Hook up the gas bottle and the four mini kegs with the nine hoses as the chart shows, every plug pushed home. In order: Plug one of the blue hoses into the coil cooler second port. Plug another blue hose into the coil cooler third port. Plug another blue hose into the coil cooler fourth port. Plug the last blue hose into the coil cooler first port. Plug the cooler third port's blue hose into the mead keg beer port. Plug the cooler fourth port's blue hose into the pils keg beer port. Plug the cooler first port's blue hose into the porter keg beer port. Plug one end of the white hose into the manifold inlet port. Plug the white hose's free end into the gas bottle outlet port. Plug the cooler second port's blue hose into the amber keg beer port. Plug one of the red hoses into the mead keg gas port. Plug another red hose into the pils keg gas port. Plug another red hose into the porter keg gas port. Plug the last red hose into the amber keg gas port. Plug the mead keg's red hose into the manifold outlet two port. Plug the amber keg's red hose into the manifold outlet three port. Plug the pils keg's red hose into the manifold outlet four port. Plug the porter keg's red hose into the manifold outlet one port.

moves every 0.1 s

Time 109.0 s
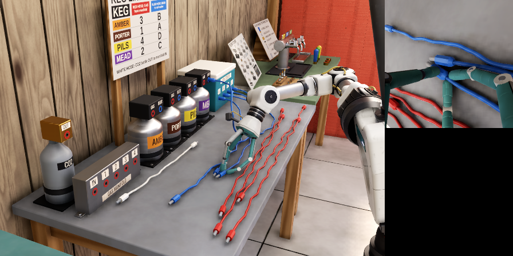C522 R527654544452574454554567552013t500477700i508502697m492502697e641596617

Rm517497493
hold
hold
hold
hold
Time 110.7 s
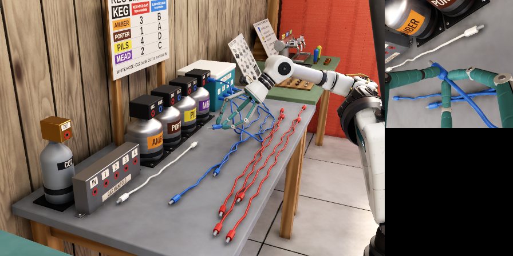C522 R526627583430570485568572515012t500478699i507500696m492500696e659604611

R499474556500525503500m521494490e505502497
R499475556500525503500e502502499
R498475557500525503500e498498501
R497478556501524503500e496496502
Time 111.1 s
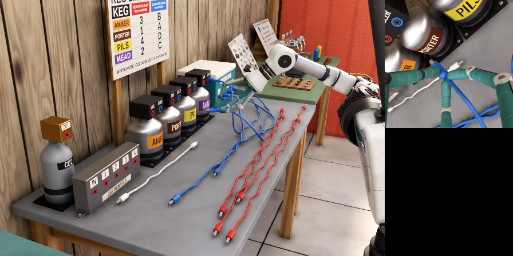C522 R525619604426568505567574495012t500478699i507500695m492500696e660604611

R495479556501524502500e492494504
R494480555501523502500e490492506
R493482550501522503500e486490505
R491487544501519502500
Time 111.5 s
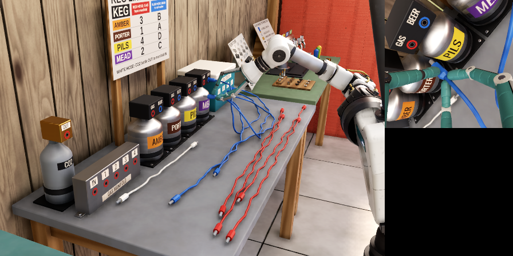C522 R523614623428566524562575479012t500478699i507500695m492500696e657602612

R490490534502514502500
R491494524502509501500
R494497514
hold
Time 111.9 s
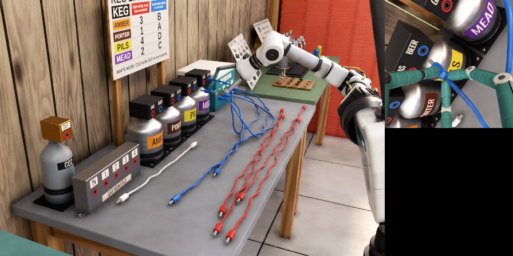C522 R520612632430565532559576473012t500478699i507500695m492500696e653599614

R500498502500501500500
hold
hold
R500498498
hold
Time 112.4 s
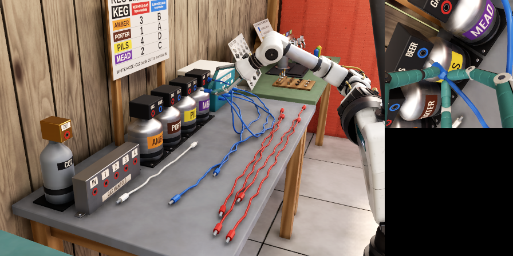C522 R520612632431565532559576473012t500478699i507500695m492500696e653598614

R497497500
R491495502500502500500
R488494504
R487495504
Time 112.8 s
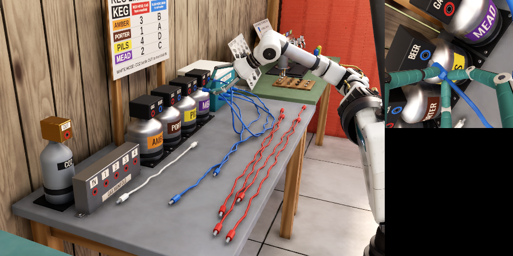C522 R517611633431565533558576472012t500478699i507500695m492500696e650597615

R491496503
hold
Rm521494490
R500498499
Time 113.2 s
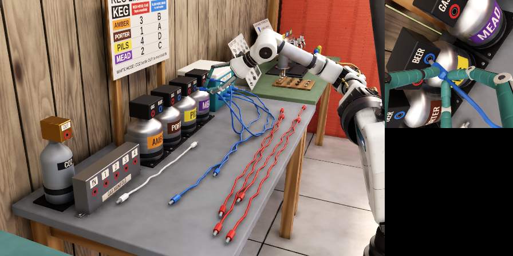C522 R515611634431565533558576472012t500478699i507500695m492500696e648595616

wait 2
R500498500
R500498501
R498498502
R497498502
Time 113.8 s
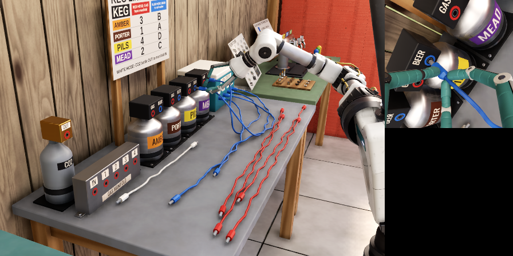C522 R514611635431565533558576472012t500478699i507500695m492500696e648595616

R495498502
R494498502
R495498501
hold
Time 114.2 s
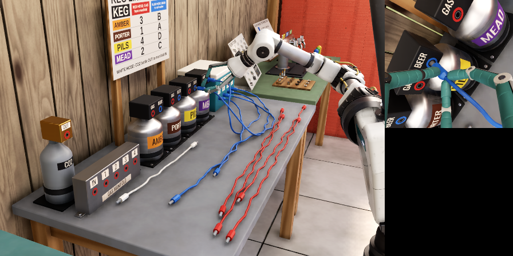C522 R513611636431565533558576472012t500478699i507500695m492500696e646594616

hold
hold
R496498501502500503500
R492498502503500506500
R489498504504499508500
